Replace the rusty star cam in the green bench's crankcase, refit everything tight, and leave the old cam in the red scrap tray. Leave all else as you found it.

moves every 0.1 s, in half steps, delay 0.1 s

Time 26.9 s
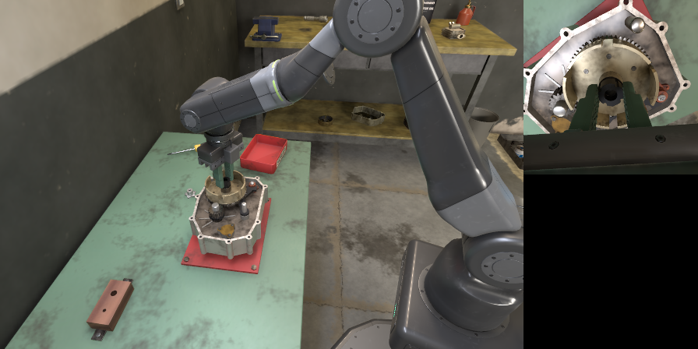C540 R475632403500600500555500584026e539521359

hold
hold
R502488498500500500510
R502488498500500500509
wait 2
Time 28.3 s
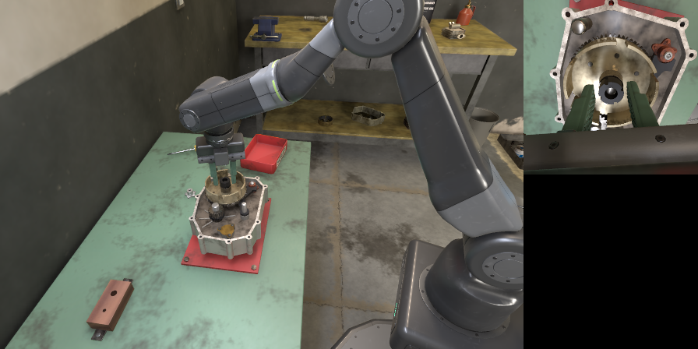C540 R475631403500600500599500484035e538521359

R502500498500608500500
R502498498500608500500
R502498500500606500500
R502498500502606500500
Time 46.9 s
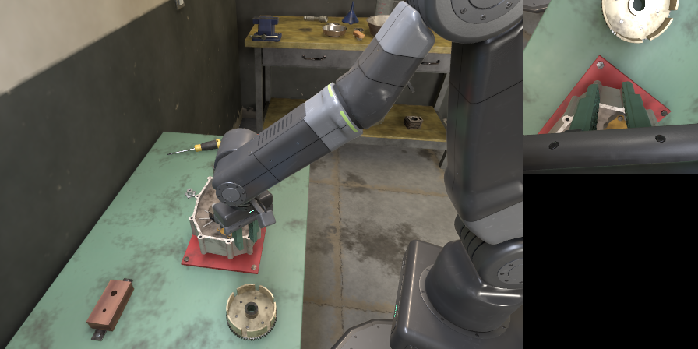C540 R490634363500600500415500447025e551509340

R493478594500534500500
R493488586502534500500
R496498572502532500500
R498518542502528500500
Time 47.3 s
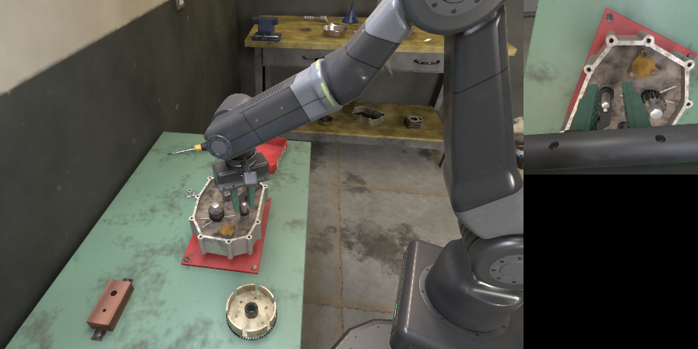C540 R488630383500600500404500471025e549511349

R501538516500522500500
R502542502500512500500
R502538498
R502522498
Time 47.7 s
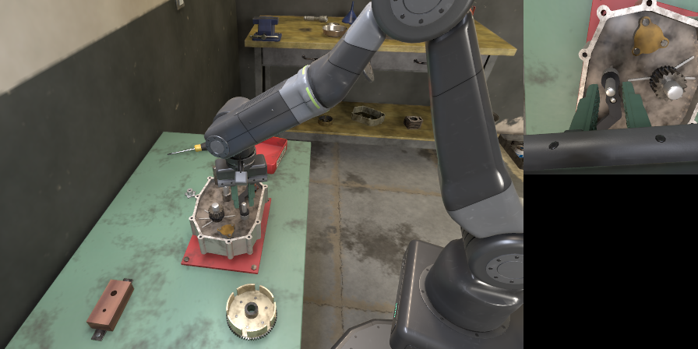C540 R488638387500600500401500484025e544515352

hold
hold
R500498500500500500475
hold
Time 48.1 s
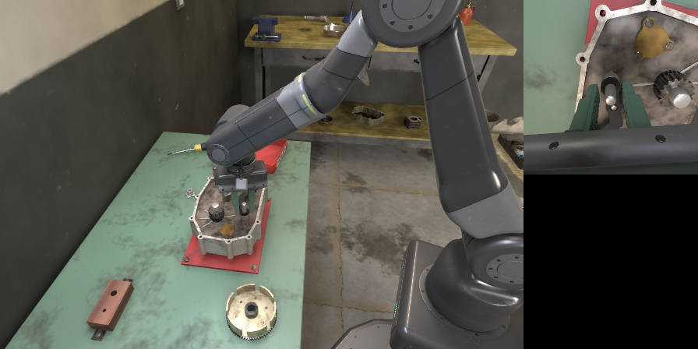C540 R488639387500600500401500484025e543515352

hold
hold
hold
hold
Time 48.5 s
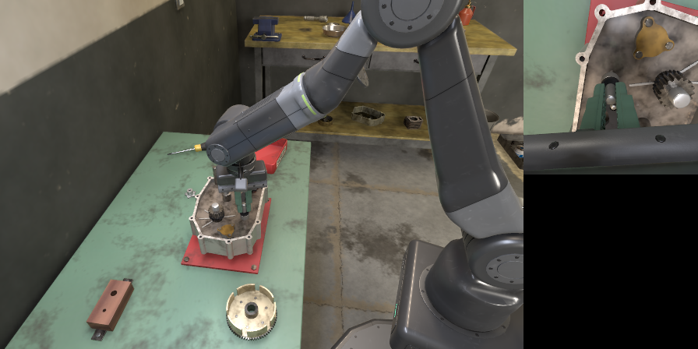C540 R488640387501600500401501484010e543516352

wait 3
R502488498
R502476498
R502466498
R502466498
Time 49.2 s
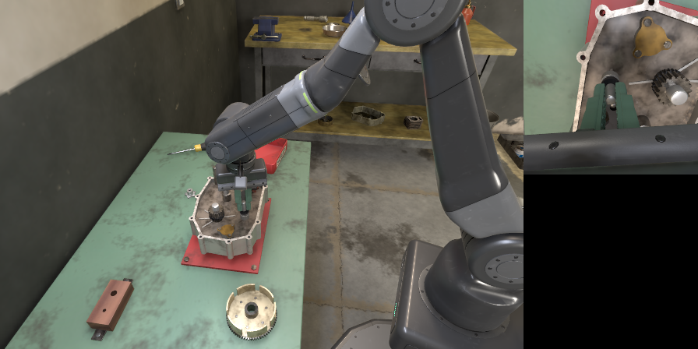C540 R488637387500600500401500484010e545514351

R502476498
R502480498
R502486500500500500500
hold
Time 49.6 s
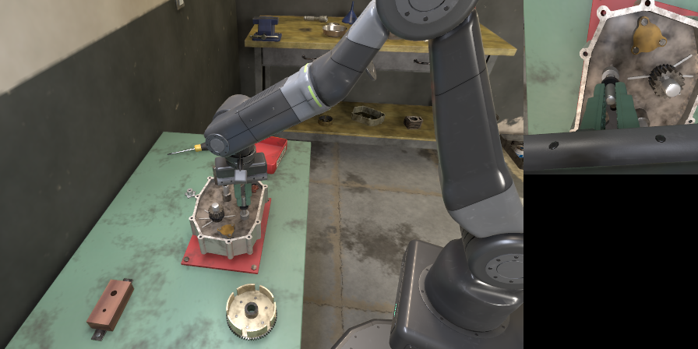C540 R488634387500600500401500484010e547513350

R502492498500506500500
R500494498500530500500
R502494498500554500500
R502494500500566502500
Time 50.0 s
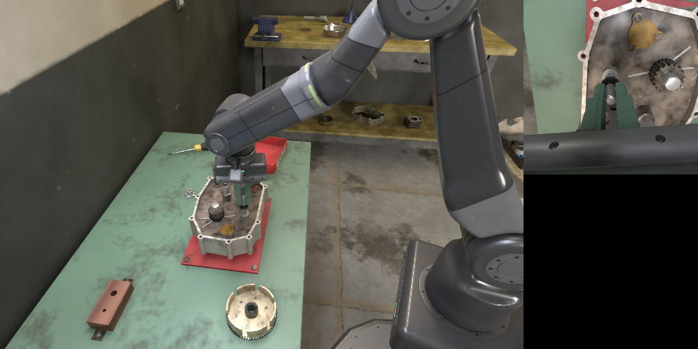C540 R488633387501600500400501506010e547513350

R502496500500568502500
R500496500500568500500
R500500498500564500500
R502514498500538502500
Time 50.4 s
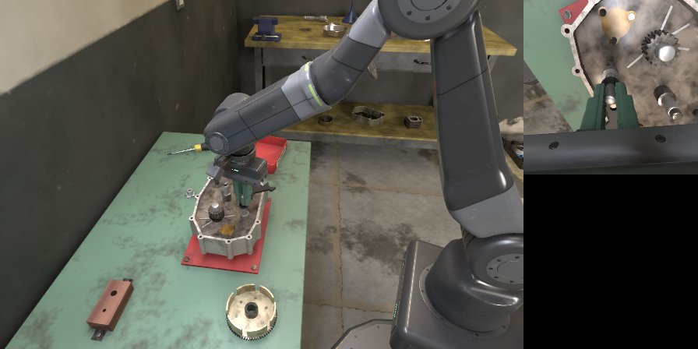C540 R488633387501600500416501554010e547513350

R502528498500512502500
R500536500
R500534500
R502524498
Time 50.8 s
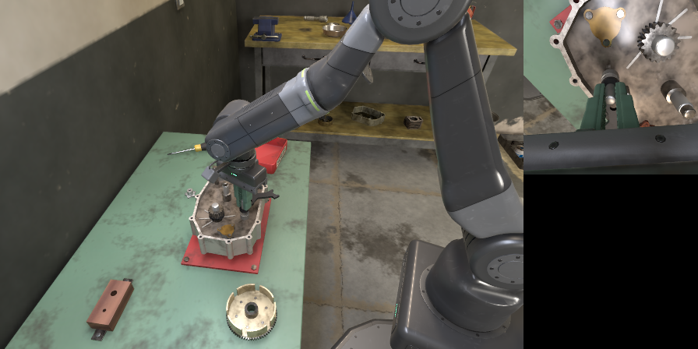C540 R488638387500600500419500559010e544515351

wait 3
R500500498
R500502498500500500514
R500500498
hold
hold
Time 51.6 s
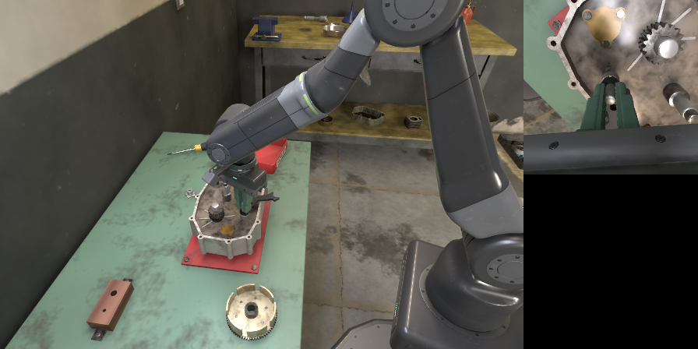C540 R488639387500600500420500559010e544515351

hold
hold
R504498500
hold
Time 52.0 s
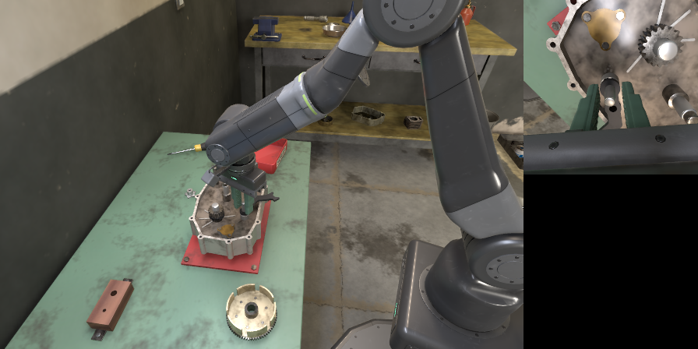C540 R488639386500600500419500559024e544515351

hold
hold
R502480500500504500500
R502460500500512500500
R502456500500522500500
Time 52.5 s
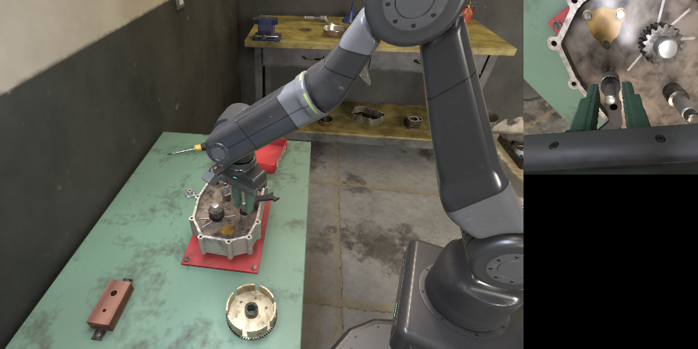C540 R488636387500600500421500561024e546513351

R502462500500530500490
R502470504500534500500
R503476510500536500500
R505486516500534500500
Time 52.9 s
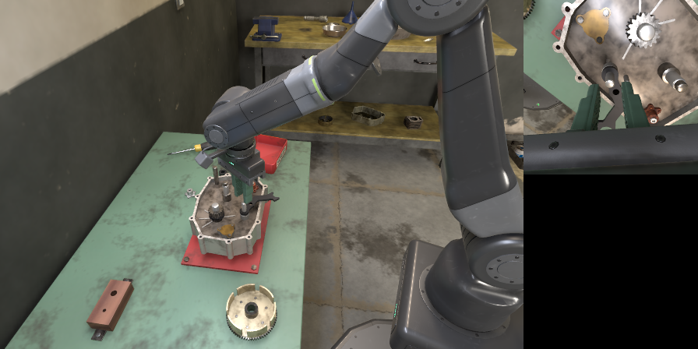C540 R488628388500600500440500580014e550511350

R507494522500534500500
R506502528500534500500
R508508533500534500500
R510512537500534500500
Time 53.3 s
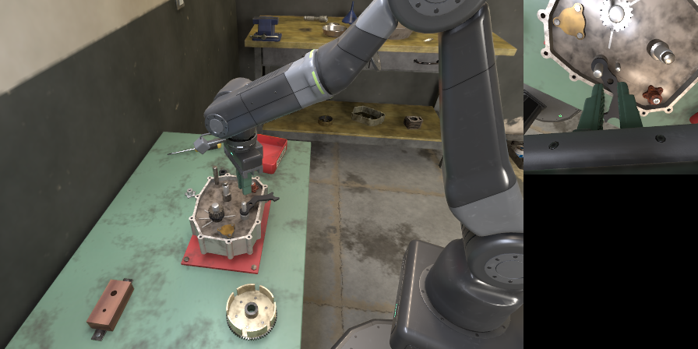C540 R489628393500600500460500592014e549512353

R510512539500534502500
R510516539502534502500
R508518539502534500500
R508518539500534500500
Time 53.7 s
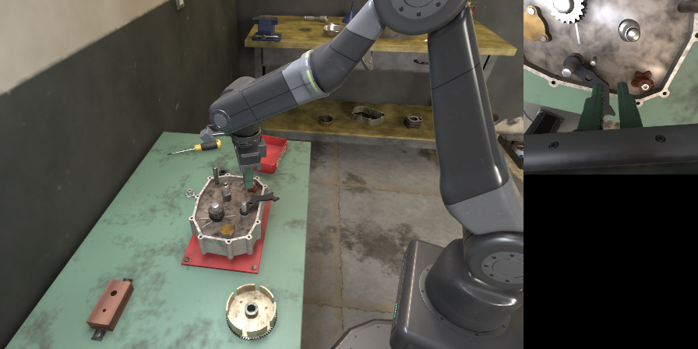C540 R491631402500600500486500599014e547515358

R508518537500534500500
R508516531500534500500
R507512524500534500500
R505510518502534500500
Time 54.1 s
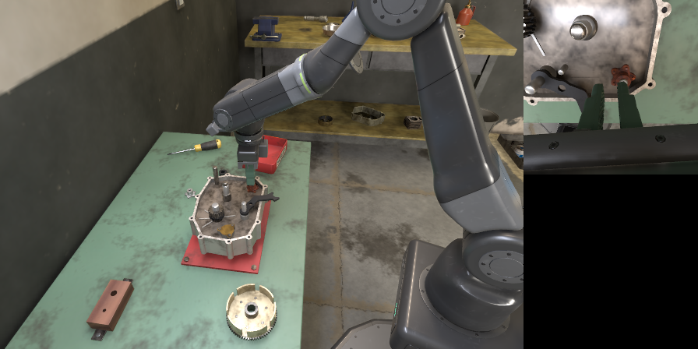C540 R492635409500600500512500599014e545517363

R503506512502532500500
R504502506500520500500
hold
hold
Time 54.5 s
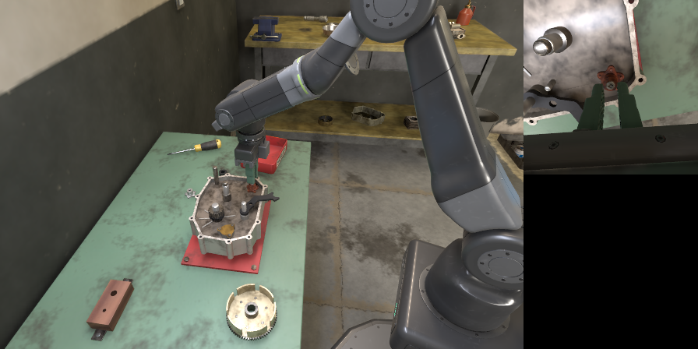C540 R493637412500600500531500595014e545518364

R500498498
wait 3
R500498496
hold
hold
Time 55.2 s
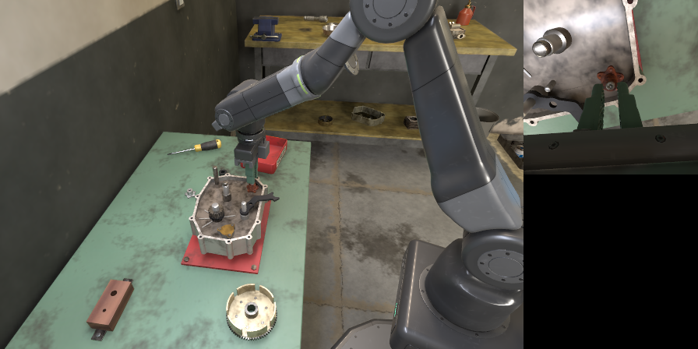C540 R492637412500600500531500595014e545518364

hold
R502506500
R502514500
R502516498
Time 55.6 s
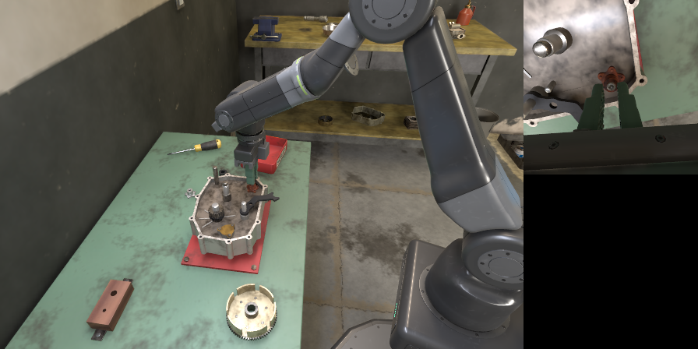C540 R492638412500600500531500595014e544519365

R502512498
R502510498
R502508500
hold
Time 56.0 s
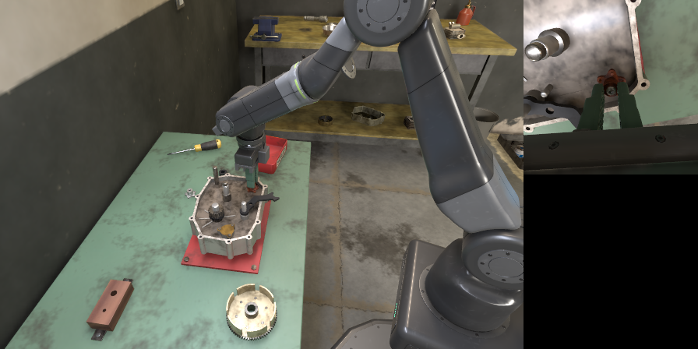C540 R492640412500600500531500595015e543519365

R502508500
hold
hold
R502508498500500500486
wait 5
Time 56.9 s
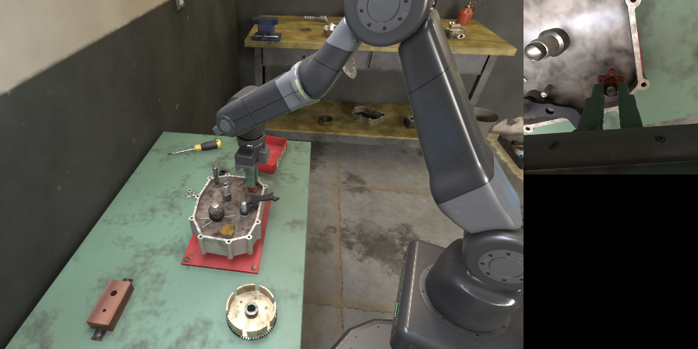C540 R492640412500600500531500595009e543519365

R500508498
hold
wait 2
R500508498500456500500
R500508498500410500500
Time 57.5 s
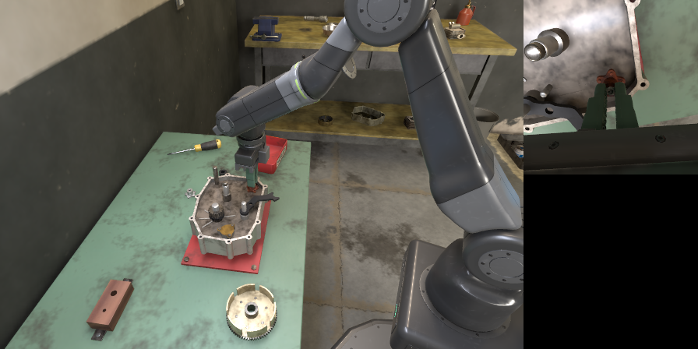C540 R492640412500600500518500598009e543519365

R500508498500394500500
R500508498500394500500
R500508498500394500500
R500508496500394500500
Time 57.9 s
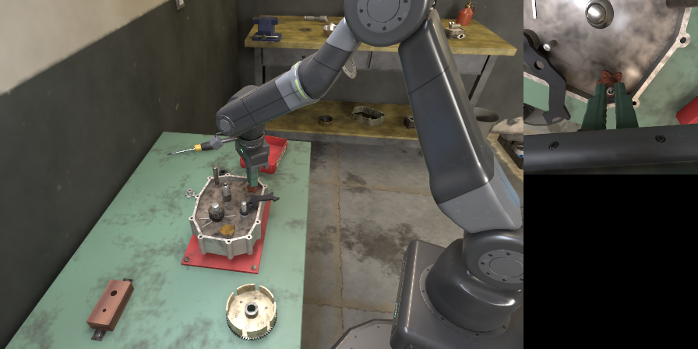C540 R492640412500600500441500581009e543519365

R502508496500394500500
R502506496500392500500
R502506496500392500500
R502506496500394498500
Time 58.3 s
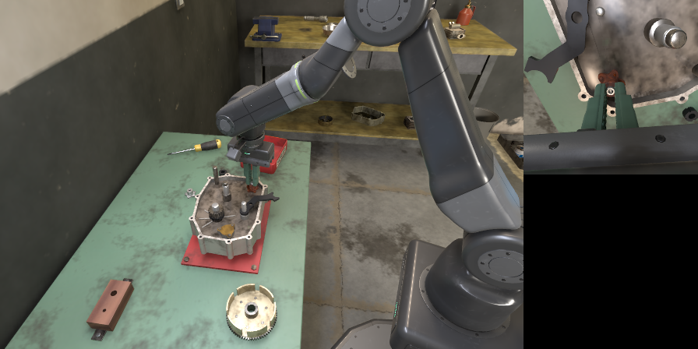C540 R492640412499600500401499513009e543519365

R502506496500394498500
R502506496498394498500
R502506496498394498500
R504506496500392500500
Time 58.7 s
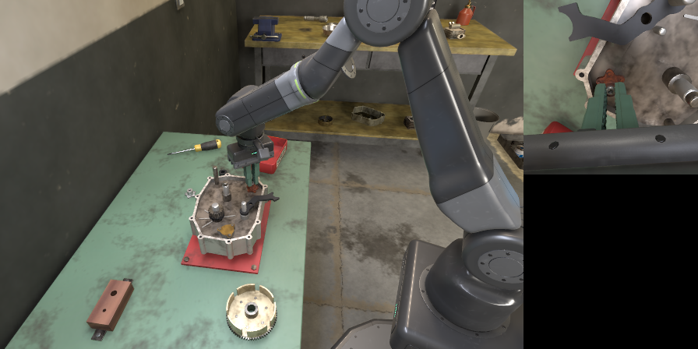C540 R492640412500600500422500438009e543520365

R504506496500392500500
R504506496500394498500
R504506496500394498500
R504506496500394498500
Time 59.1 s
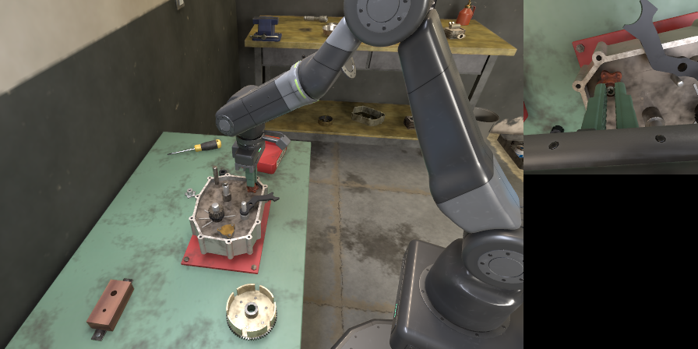C540 R492640412499600500492500400009e543519365

R504506496500394498500
R504506498500392500500
R504506498500392500500
R504506498500394500500
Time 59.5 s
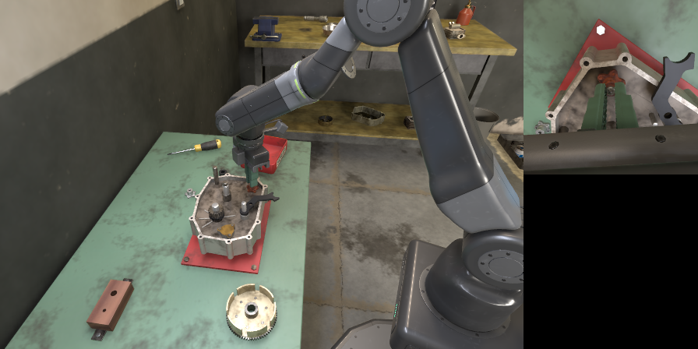C540 R492640412500600500574500433009e543519365

R504506498500394500500
R504506498500394500500
R504506498500394500500
R504506498500394500500
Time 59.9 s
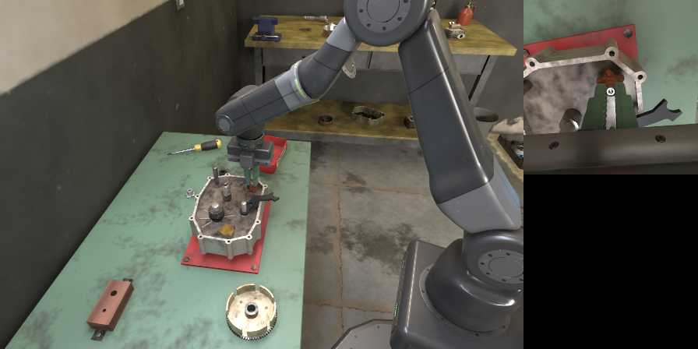C540 R492640412500600500600500496009e543519365

R502506500502392500500
R502506500502400500500
R502506500500438500500
hold
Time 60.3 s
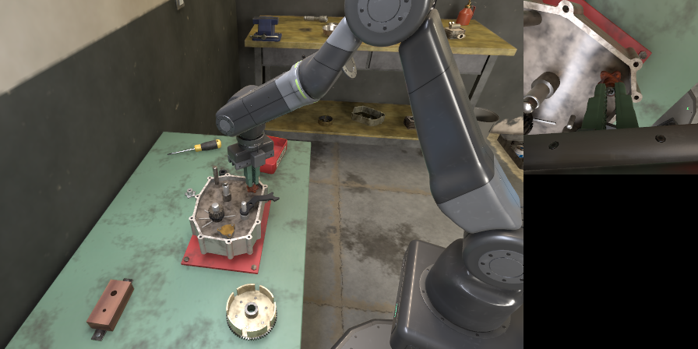C540 R492640412500600500581500559009e543519365

R502506498500496500500
hold
hold
R502502498
R502498500500500500510
R502498500500500500505
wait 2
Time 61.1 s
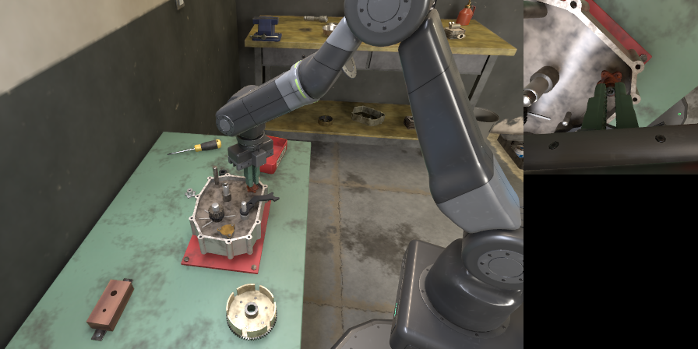C540 R492640412500600500580500560009e543519365

hold
hold
R500498498500508500500
R500498498500544500500
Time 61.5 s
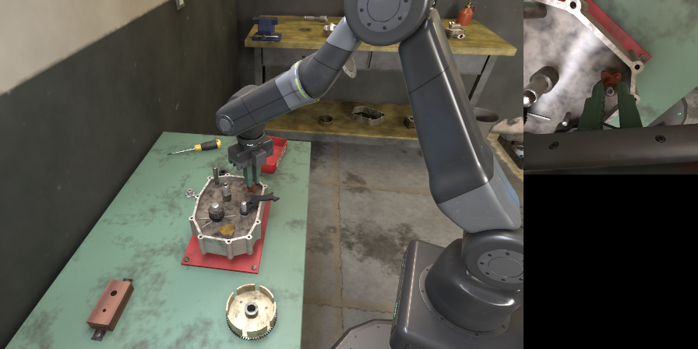C540 R492640412500600500580500560014e543519365

R502498498500584500500
R502498498500602500500
R502498498500606500500
R502500500500606500500
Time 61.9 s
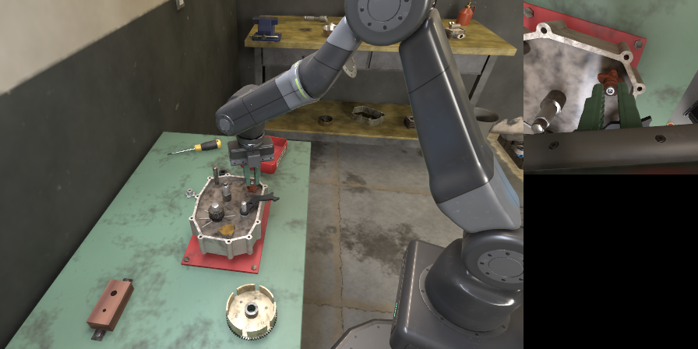C540 R492640412500600500600500490014e543519365

R502500500500606500500
R500498498500606500500
R500498498500606500500
R502498498500606500500
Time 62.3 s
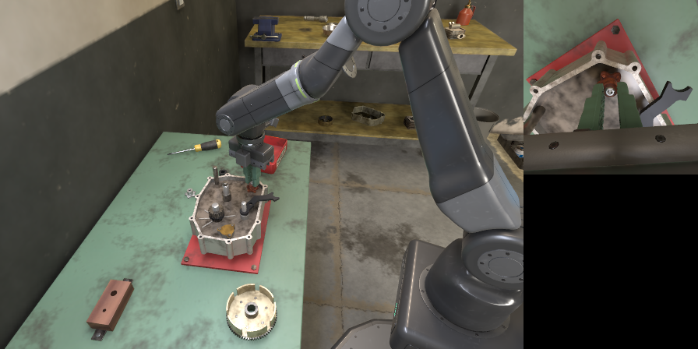C540 R492640412500600500569500428014e543519365

R502500500500606500500
R502500500500606500500
R502498500500606500500
R502498498500606500500
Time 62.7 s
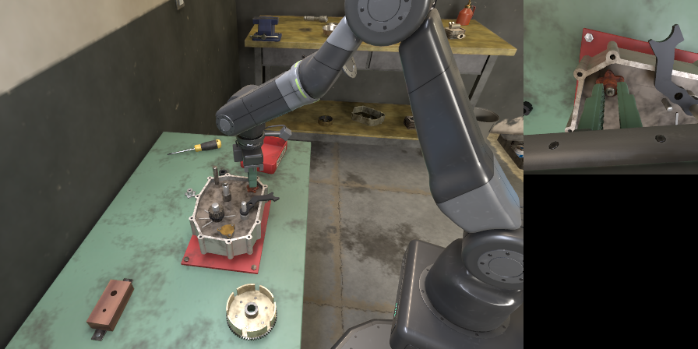C540 R492640412500600500494500400014e543519365

R500498498500606500500
R500500498500606500500
R502500498500604500500
R502498498500604500500
